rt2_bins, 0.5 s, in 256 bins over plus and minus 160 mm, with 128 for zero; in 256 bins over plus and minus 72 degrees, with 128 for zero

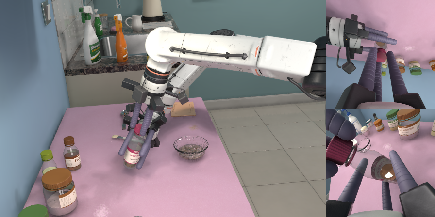R 721 -202 81, 61 72 -35, 79 -51 34, 61. L 694 -206 168, 27 -21 -94, 5 98 -21, 29. Camera 907 662 615, -28 -87 -40, -94 33 -6

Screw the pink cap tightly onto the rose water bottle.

0 128 128 128 128 128 128 140 128 128 128 128 128 128 212
